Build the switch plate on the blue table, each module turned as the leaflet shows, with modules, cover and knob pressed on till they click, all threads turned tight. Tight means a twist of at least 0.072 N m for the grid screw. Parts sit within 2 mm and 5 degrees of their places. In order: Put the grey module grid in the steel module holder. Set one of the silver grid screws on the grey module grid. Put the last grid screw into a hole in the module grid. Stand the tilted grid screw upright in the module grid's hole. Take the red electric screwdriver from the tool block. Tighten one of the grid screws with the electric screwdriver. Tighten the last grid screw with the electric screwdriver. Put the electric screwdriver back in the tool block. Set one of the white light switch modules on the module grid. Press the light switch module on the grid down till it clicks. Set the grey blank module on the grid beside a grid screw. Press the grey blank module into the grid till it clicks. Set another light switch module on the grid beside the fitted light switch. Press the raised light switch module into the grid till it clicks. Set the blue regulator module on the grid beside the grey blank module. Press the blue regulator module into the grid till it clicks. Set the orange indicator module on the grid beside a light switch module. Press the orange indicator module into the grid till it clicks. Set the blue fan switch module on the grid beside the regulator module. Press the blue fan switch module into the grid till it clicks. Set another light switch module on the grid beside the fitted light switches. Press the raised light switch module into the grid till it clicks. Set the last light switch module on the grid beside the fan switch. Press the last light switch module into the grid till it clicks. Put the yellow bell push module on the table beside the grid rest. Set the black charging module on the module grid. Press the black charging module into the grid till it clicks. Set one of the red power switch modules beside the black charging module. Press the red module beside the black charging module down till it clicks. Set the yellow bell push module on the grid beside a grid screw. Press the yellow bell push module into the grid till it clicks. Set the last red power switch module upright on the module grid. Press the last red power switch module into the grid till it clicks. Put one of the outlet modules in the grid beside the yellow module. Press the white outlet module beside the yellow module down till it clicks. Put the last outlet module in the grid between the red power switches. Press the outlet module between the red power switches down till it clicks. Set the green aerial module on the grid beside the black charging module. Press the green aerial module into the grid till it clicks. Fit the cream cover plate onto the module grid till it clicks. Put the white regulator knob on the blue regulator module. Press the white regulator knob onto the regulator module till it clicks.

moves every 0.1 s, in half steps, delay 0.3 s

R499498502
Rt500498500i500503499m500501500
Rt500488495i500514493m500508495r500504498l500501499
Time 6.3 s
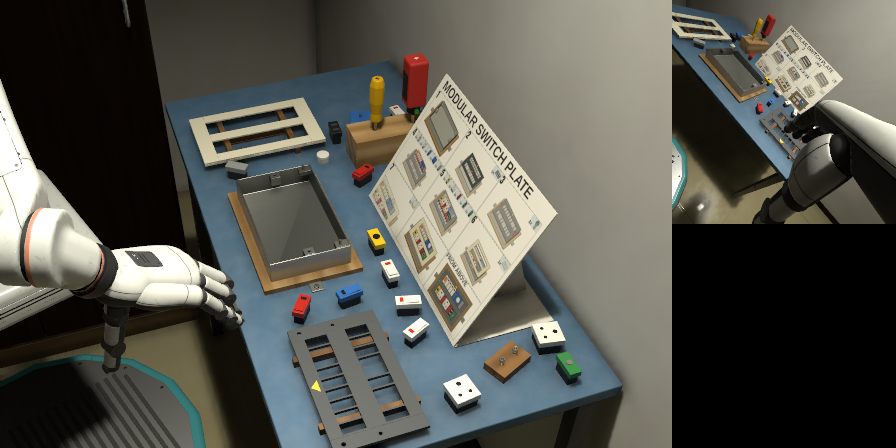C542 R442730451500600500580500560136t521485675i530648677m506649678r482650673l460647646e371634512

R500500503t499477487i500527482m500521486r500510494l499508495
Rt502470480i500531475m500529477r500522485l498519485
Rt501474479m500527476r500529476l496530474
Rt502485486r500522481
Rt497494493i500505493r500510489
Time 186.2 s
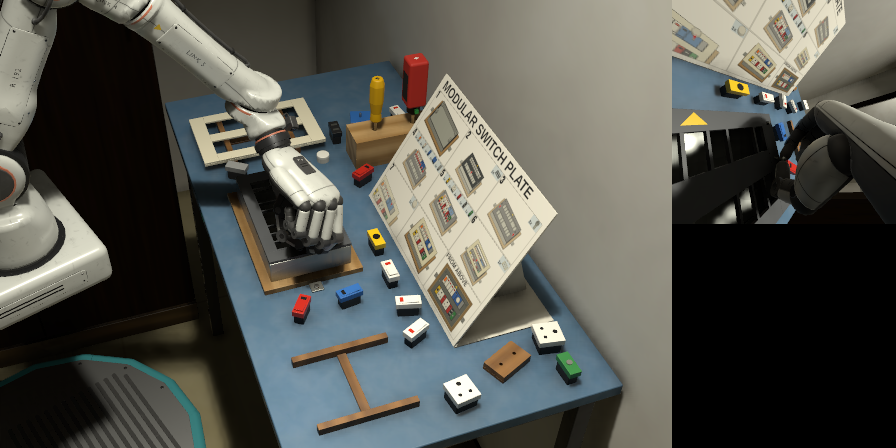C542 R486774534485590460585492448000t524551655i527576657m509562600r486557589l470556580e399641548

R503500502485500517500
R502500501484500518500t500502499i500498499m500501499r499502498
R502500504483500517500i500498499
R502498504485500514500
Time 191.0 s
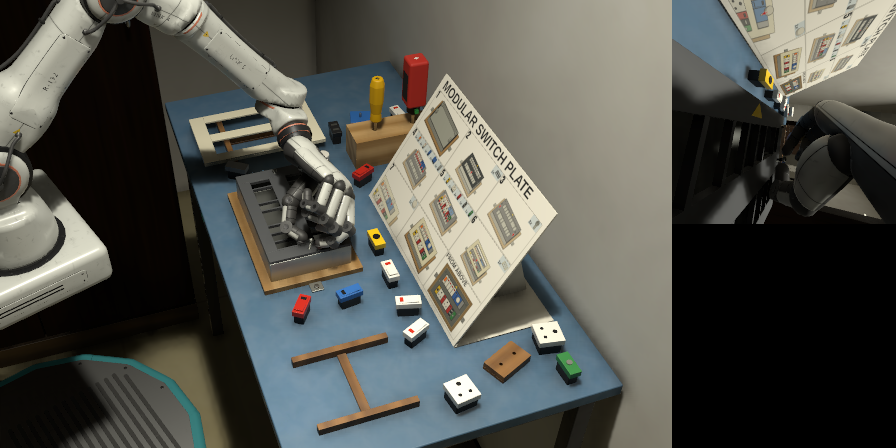C542 R488772537470558425591494459005t525548654i526586656m509562605r486557594l470556584e414656563

Ri501495500
Rt500499500i500498500
Rt500500499i500499498m500500499r500500499l501500499
Rt500502499i500498498m500500496r500500496l501500496
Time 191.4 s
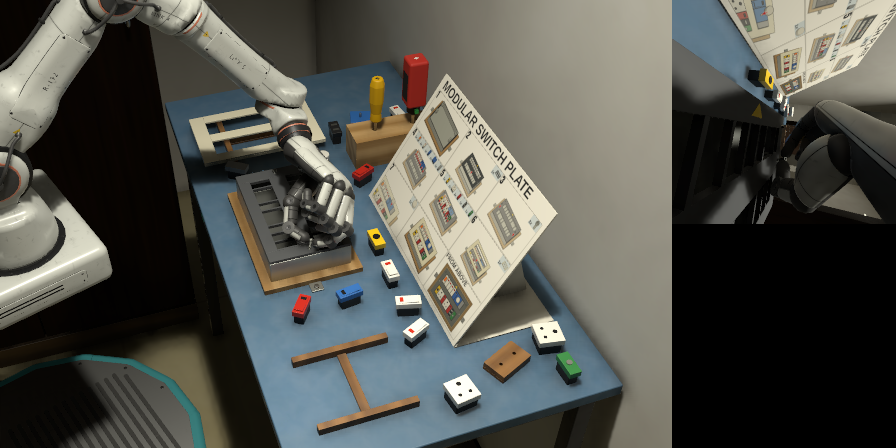C542 R488772537470558425591494459000t525552655i526580657m509562605r486557594l470556584e414656563

Rt500504498i500497498m500500495
R500498497504500498500m500500495r500500496l501500496
R498496496508500496500m500500495r500500496l500501497
R495494496515500493500m500500496r500501496l500501497
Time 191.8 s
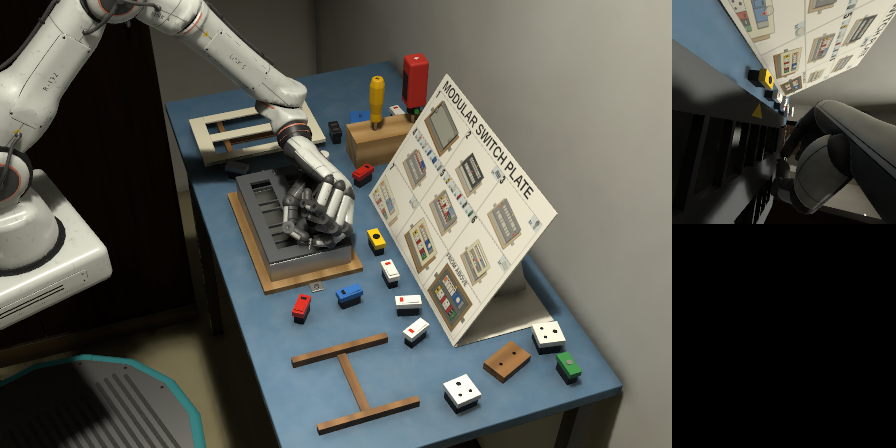C542 R488772537470558425591494459000t524552654i526579656m509562603r486557591l470556582e414656563

R495496496519500491500m500500496l500501497
R496496495523500489500m500501497r500501498l500501498
R496496495524500488500r499502498
R497496493524500488500
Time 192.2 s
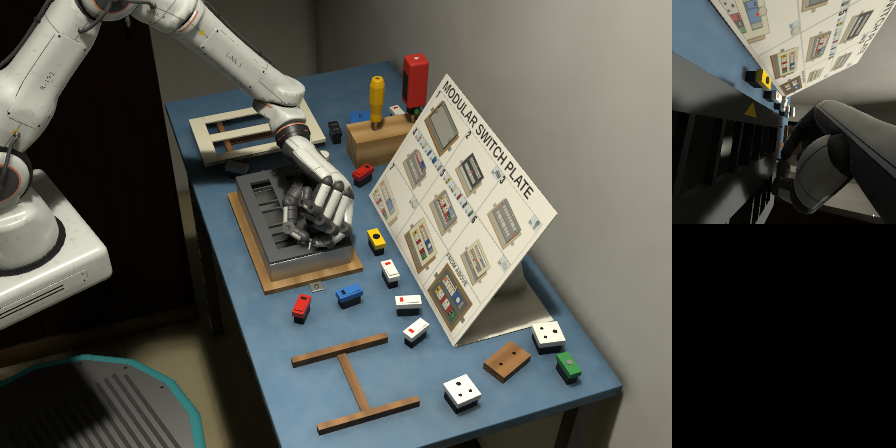C542 R488772537472565429591494459000t524553654i526579656m509562597r486557586l470557578e411652559

R497496493523500489500
R495496494523500489500
R495498494523500489500
R495498494519500491500
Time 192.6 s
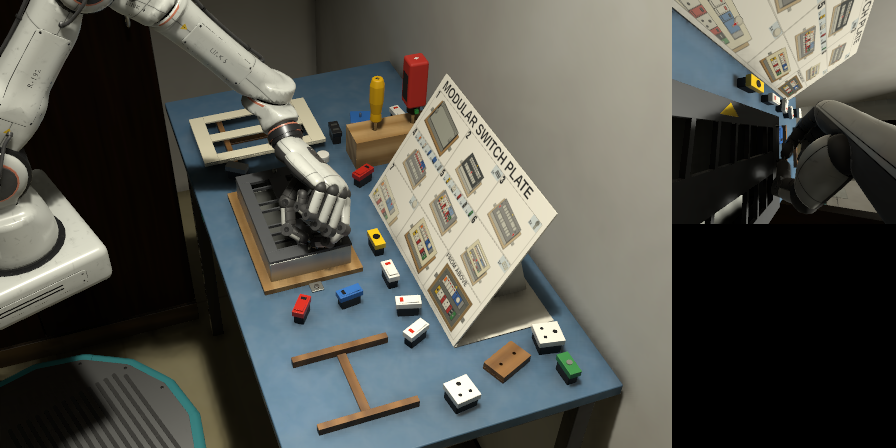C542 R488773536478578442590493458000t524553654i526579656m509563595r486559584l469558576e405646553

R497498493515500493500
R498498496511500495500
R497500498507500497500
R498498499
